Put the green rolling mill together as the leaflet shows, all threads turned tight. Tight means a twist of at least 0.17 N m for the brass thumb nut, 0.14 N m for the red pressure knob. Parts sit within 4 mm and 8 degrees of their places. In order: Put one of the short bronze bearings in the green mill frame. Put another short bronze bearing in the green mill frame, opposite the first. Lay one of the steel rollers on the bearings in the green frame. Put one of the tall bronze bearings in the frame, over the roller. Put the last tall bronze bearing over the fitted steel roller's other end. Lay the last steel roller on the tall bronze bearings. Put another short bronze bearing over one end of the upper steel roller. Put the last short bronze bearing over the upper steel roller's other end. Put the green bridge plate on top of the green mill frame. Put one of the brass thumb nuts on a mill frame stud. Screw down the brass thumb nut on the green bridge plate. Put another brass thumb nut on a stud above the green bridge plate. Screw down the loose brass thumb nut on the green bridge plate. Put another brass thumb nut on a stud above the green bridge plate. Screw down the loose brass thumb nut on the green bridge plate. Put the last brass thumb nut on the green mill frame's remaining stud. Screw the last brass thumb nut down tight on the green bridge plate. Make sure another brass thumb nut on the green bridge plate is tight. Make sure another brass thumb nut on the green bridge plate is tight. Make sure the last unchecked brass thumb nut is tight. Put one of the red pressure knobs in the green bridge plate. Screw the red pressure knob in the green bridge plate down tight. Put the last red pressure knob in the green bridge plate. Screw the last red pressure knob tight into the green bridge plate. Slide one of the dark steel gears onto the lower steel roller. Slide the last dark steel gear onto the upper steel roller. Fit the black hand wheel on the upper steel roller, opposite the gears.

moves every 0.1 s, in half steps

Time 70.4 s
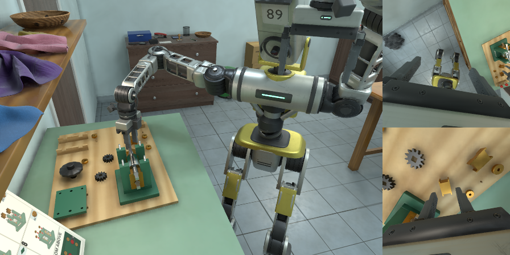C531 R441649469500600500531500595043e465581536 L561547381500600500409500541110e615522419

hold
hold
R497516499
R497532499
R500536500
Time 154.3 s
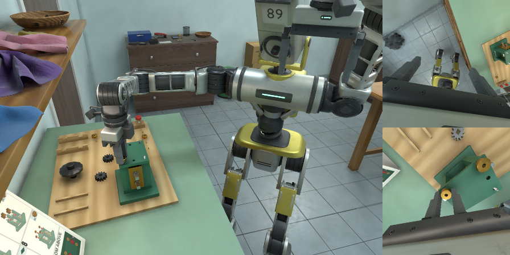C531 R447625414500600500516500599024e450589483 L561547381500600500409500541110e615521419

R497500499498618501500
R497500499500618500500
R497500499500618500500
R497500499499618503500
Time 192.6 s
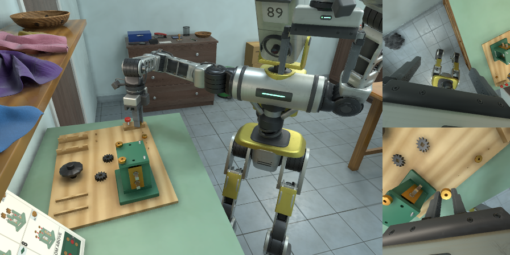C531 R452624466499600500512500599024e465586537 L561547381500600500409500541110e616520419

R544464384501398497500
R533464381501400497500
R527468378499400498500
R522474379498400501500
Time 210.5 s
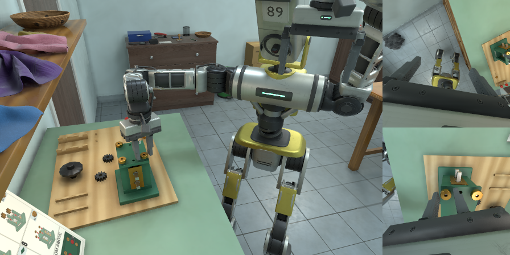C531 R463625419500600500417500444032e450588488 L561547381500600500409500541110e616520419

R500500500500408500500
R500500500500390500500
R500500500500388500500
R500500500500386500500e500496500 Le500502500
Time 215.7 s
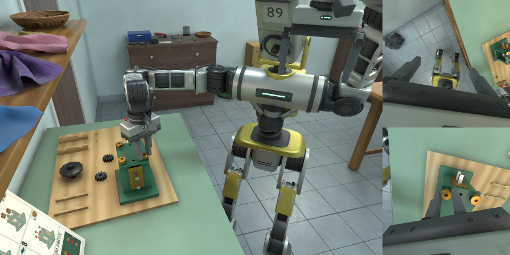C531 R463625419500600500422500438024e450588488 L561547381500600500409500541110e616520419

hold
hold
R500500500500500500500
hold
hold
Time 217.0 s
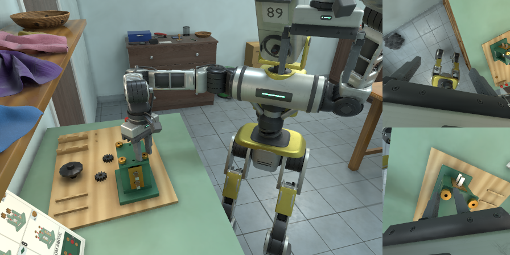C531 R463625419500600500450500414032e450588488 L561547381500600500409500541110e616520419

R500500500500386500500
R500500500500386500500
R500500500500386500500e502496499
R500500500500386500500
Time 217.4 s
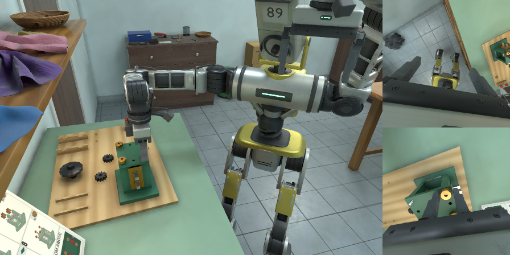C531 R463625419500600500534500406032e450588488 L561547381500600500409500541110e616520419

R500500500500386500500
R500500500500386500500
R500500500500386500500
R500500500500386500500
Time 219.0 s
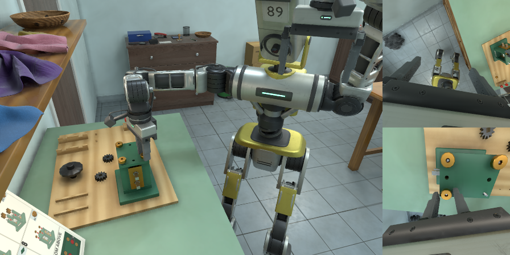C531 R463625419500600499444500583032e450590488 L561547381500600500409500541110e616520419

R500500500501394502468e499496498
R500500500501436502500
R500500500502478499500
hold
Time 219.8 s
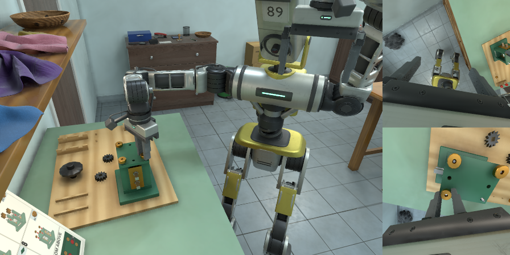C531 R463625419500600500431500573024e450589487 L561547381500600500409500541110e616520419

R500500500498606501500
R500500500500606500500
R500500500500606500500e498494501
R500500500500606500500
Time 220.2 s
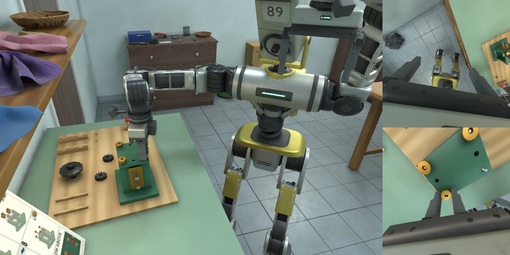C531 R463625419500600500516500599024e450589488 L561547381500600500409500541110e616520419

R499500498500606500500
R499500498500608500500
R499500498500608500500
R499500498500606500500
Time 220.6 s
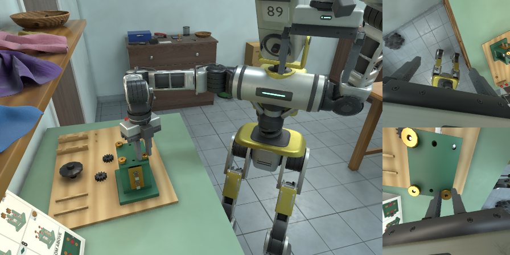C531 R463625419500600500583500556024e450589487 L561547381500600500409500541110e616520419

R499500498500606500500e501494502 Le500502500
R499500498500606500500
R499500498498606501500
R499500498498606501500
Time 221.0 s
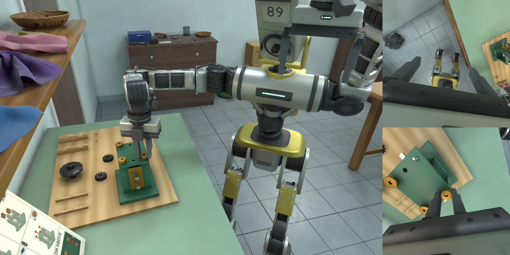C531 R463625419500600500599500488024e450589488 L561547381500600500409500541110e616520419

R499500498500608500500
R499500498500608500500
R499500498500606500500
R499500498500606500500e500494500 Le500502500
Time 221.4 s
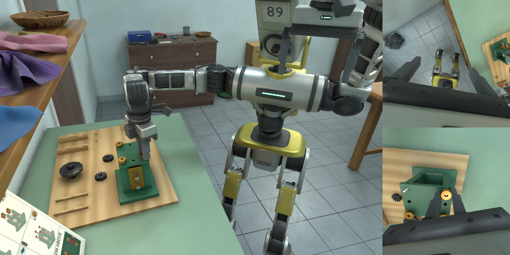C531 R463625419501600500551500414024e450589488 L561547381500600500409500541110e616520419

R499500498499606503500
R499500498499606503500
R499500498500604500500
R499500498500592500500
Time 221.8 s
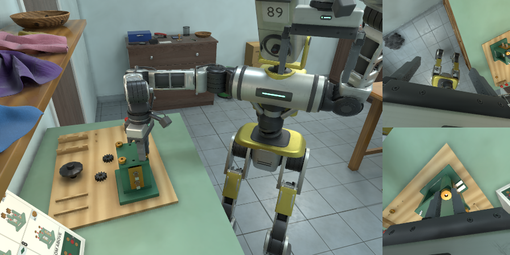C531 R463626419500600500483500401024e450588488 L561547381500600500409500541110e616520419

R499500498500578500500
R499500498500570500500
R500500500500570500500
R499500498500572500500e501494502
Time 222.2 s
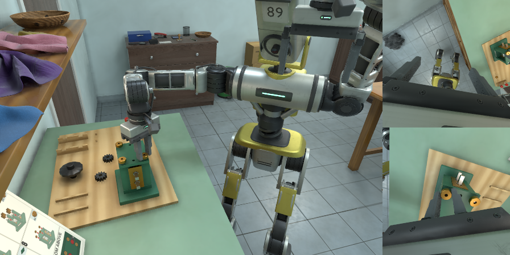C531 R463626419500600500428500430025e450589488 L561547381500600500409500541110e616520419

R499500498500566500500
R499500498498540501500
R499500498498514501500
R500500500500504500500
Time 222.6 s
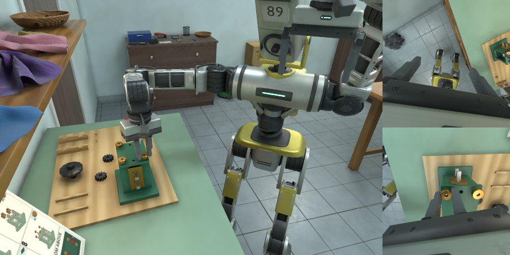C531 R463626419500600500413500450024e450588488 L561547381500600500409500541110e616520419

hold
R500500500500500500510
R500500500500500500509
hold
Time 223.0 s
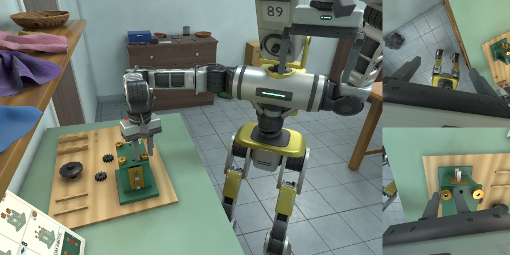C531 R463626419500600500413500450033e450588488 L561547381500600500409500541110e616520419

hold
R500500500500496500500
R500500500500472500500
R500500500500444500500
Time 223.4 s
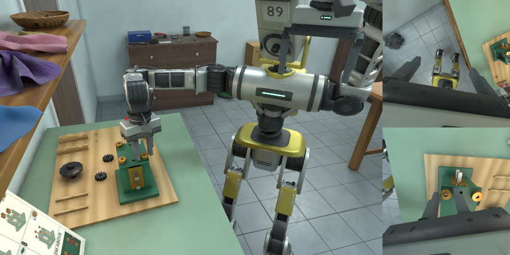C531 R463625419500600500422500438033e450588488 L561547381500600500409500541110e616520419

R500500500500434500500
R500500500500438500500
R500500500500460500500
hold
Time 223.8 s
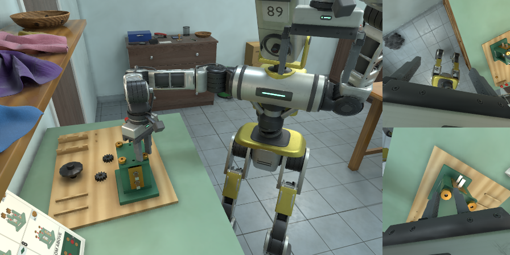C531 R463626419500600500450500413033e450588488 L561547381500600500409500541110e616520419

hold
R500500500500502500467
hold
R500500500500500500500
hold
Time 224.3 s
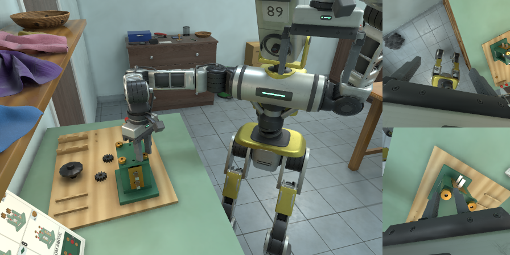C531 R463626419500600500450500414033e450588488 L561547381500600500409500541110e616520419

hold
hold
hold
hold
R499500498500502500500
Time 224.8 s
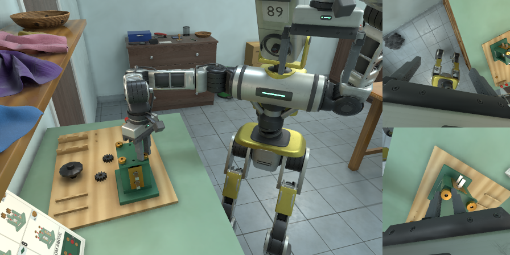C531 R463626419500600500450500414024e450588488 L561547381500600500409500541110e616520419

R499500498500516500500
R500500500500532500500
R500500500500538500500
R499500498500536500500
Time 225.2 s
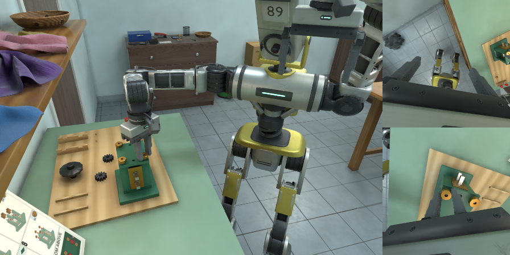C531 R463626419500600500435500424025e450588488 L561547381500600500409500541110e616520419

R499500498500524500500
hold
hold
R500500500498500501510
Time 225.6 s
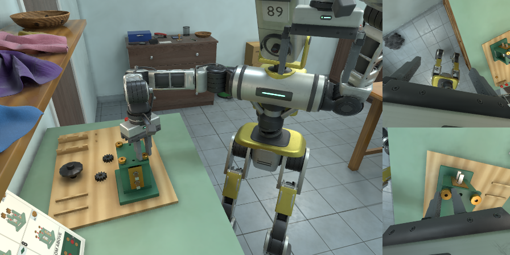C531 R463626419500600500427500432024e450589487 L561547381500600500409500541110e616520419

R500500500498500501508
hold
hold
R500496500500498500500
R499476503500486500500
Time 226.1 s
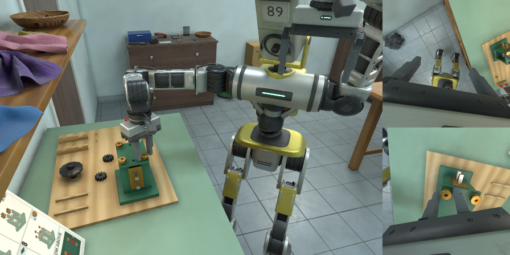C531 R463625419500600500427500431032e450588488 L561547381500600500409500541110e616520419

R499456510500468500500
R493458539500440500500
R487470571500414500509
R482492590502402499500
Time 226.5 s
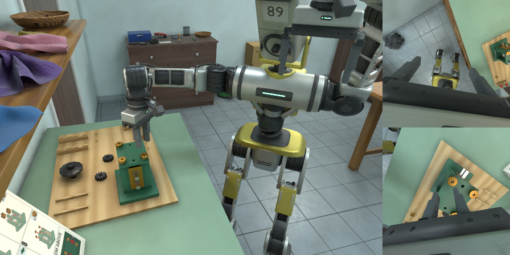C531 R461617428500600499463499407033e450587495 L561547381500600500409500541110e616520419

R483512595502398499500
R484528596500396500500
R483534595500394500500
R484538594503394501500e539504603
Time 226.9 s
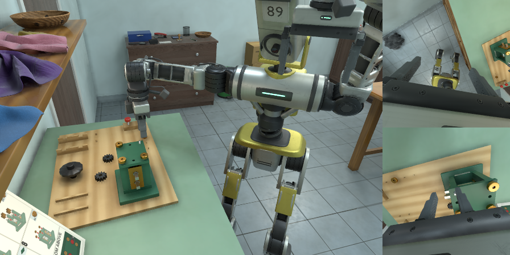C531 R457622449500600499541499409041e455587518 L561547381500600500409500541110e616520419

R483540592503396501500e548508597 Le496508500
R484540589500398500500e554506593
R485540587499398498500e560500583
R485540587502400499500e562500575
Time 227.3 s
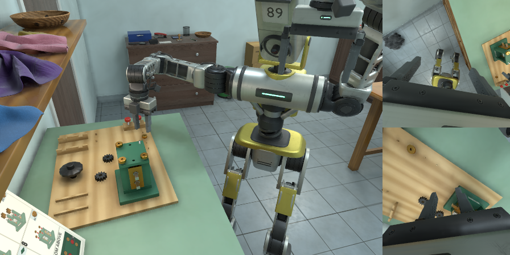C531 R454631469500600499593500464041e467588539 L561547381500600500409500541110e616520419

R485540587500400500500e566506570
R485540587500400500500
R485540584500402500500
R484544582500404500500e562504544
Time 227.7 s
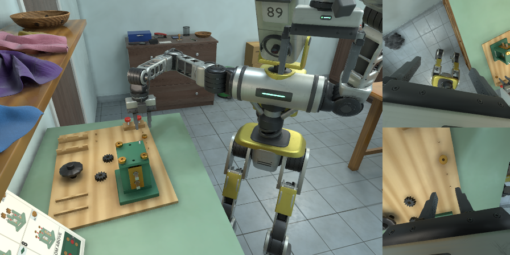C531 R450640488500600500593500538041e482588553 L561547381500600500409500541110e616520419

R484546582501402502500e560506536
R489544563501420502500e543504525
R494542536500450500500
R498530515500476500500
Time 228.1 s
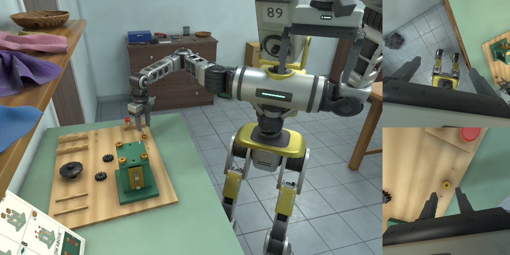C531 R448650502500600499557501582041e492589559 L561547381500600500409500541110e616520419

hold
hold
hold
hold
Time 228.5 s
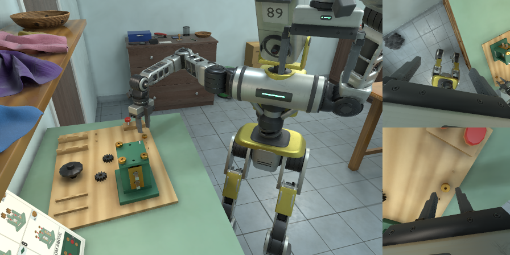C531 R448652502500600500554500584041e492589559 L561547381500600500409500541110e616520419

R499518498
R499534498
R499540498
R499536498e491508494
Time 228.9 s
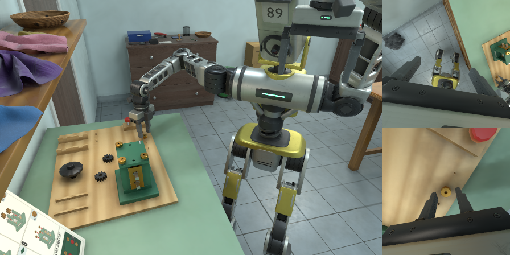C531 R448658502500600500555500584041e491589558 L561547381500600500409500541110e616520419

R499520498e495508496
R500506500500500500460
R500500500
hold
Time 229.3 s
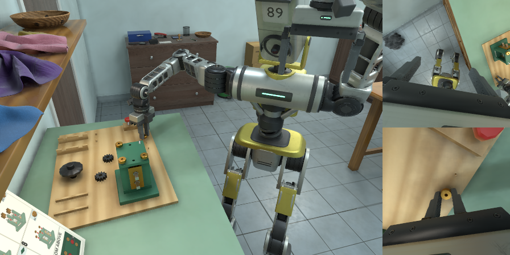C531 R448660502500600500555500584024e490590558 L561547381500600500409500541110e616520419

hold
R500494500500498500500
R500472496500486500500
R502446485500472500500
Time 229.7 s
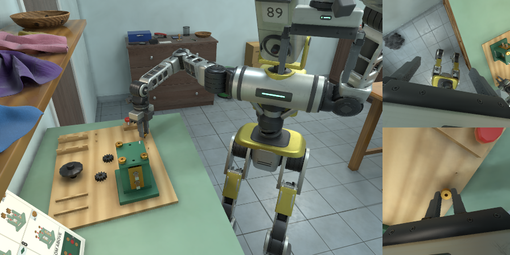C531 R448658501500600500551500586024e490590558 L561547381500600500409500541110e616520419

R506424456500450500500e475498490
R510412428500428500500e450500472
R510414409500418500500e427498453
R511422399502414499500e415498437 Le503500501
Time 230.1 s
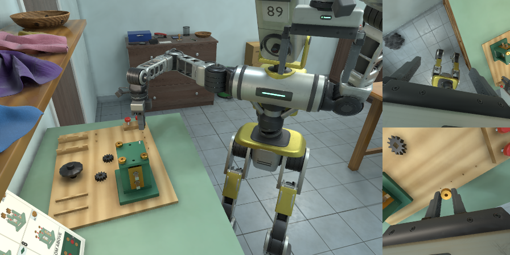C531 R450637485500600500495500600024e481589552 L561547381500600500409500541110e616520419

R513428394502414499500e408502422
R513432391500416500500
R514436388499416498500
R516440387499416498500
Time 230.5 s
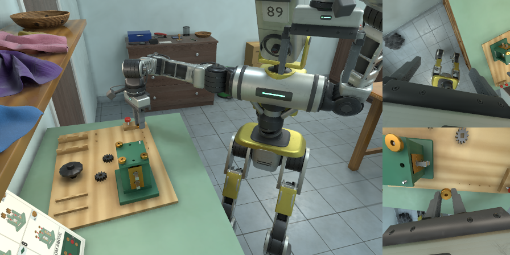C531 R453622460500600500435500576024e462588532 L561547381500600500409500541110e616520419

R513454387500420500500
R513472394500426500500
R509504427498444501500
R504530465498466501500
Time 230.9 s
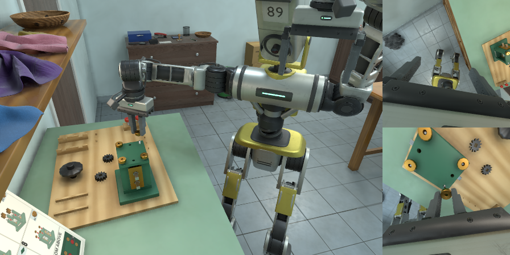C531 R455619441500600500407500536024e452587510 L561547381500600500409500541110e616520419

R501526490498484501500
hold
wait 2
R500500500
R500502500
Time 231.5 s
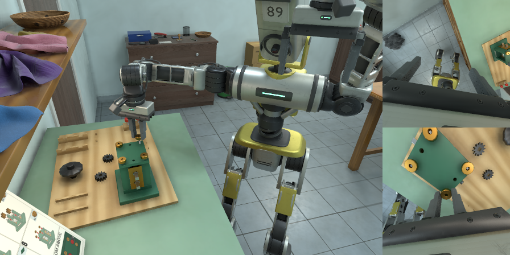C531 R455622440500600500405500532024e452587510 L561547381500600500409500541110e616520419

R503504501
R501506502
R500510500
R500512500
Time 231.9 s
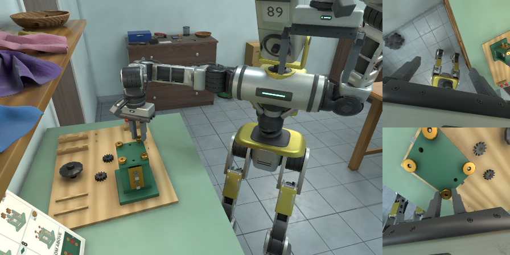C531 R456623441500600500405500532024e452587510 L561547381500600500409500541110e616520419

R500510500
R500506500
hold
hold
R502500499500548500500
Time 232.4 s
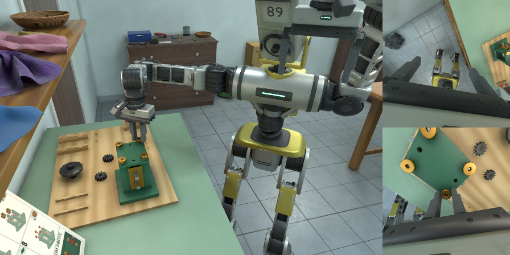C531 R456624441500600500405500532024e452587510 L561547381500600500409500541110e616520419

R502500499500598500500
R502500499500614500500
R502500499500616500500
R502500499500616500500
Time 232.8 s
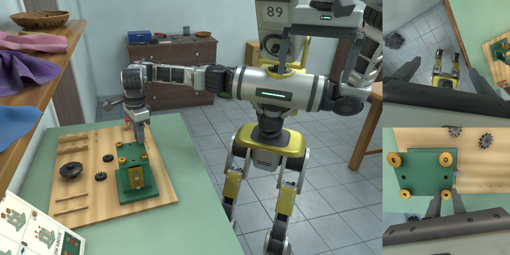C531 R456624441500600500458500591024e452588510 L561547381500600500409500541110e616520419

R501500497500616500500
R501500497500616500500
R501500497498616501500
R501500497498616501500
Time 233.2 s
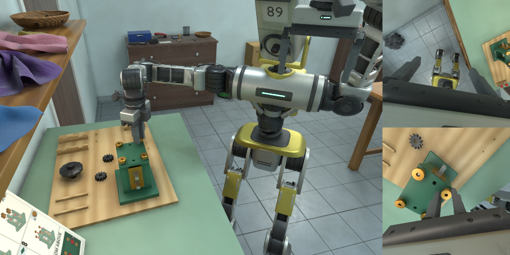C531 R456625440500600500544500590024e452588510 L561547381500600500409500541110e616520419

R501500497498616501500
R501500497498616501500
R501500497498616501500
R499500498498616501500
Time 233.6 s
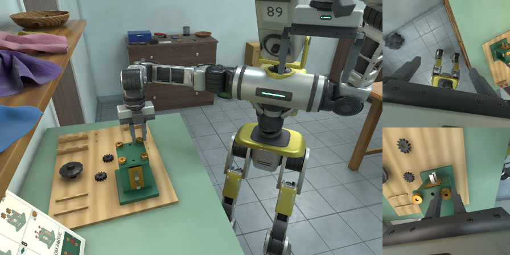C531 R455625440500600500598500522024e452588510 L561547381500600500409500541110e616520419

R499500498498616501500
R499500498498616501500
R499500498498616501500
R499500498500616500500
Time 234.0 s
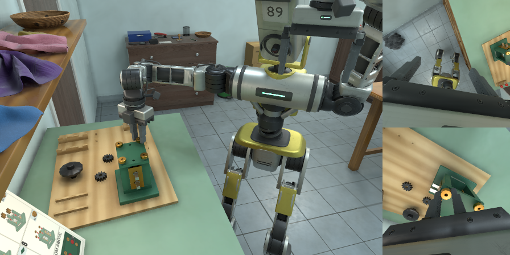C531 R455625440500600500579500438024e452588510 L561547381500600500409500541110e616520419

R500500500500616500500e501494502 Le500502500
R500500500498616501500
R500500500498616501500
R500500500500618500500
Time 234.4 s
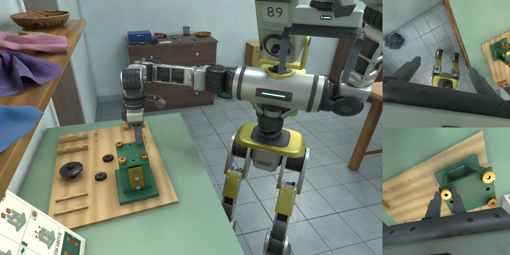C531 R455625440500600500502500400024e452588510 L561547381500600500409500541110e616520419

R500500500500618500500
R500500500500616500500
R500500500500608500500
R500500500500566500500
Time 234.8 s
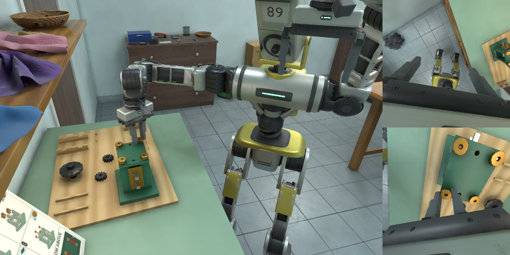C531 R455625441500600500431500427024e452588510 L561547381500600500409500541110e616520419

R500500500500522500500
hold
hold
R500500500500500500510
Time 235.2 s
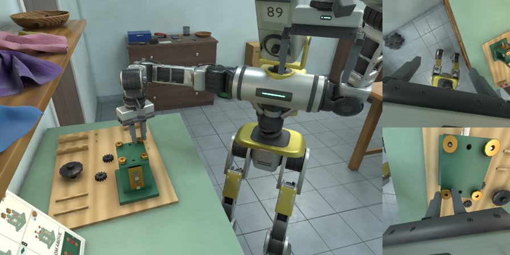C531 R455625441500600500419500442024e452588510 L561547381500600500409500541110e616520419

R500500500500500500508
hold
hold
R500500500500492500500
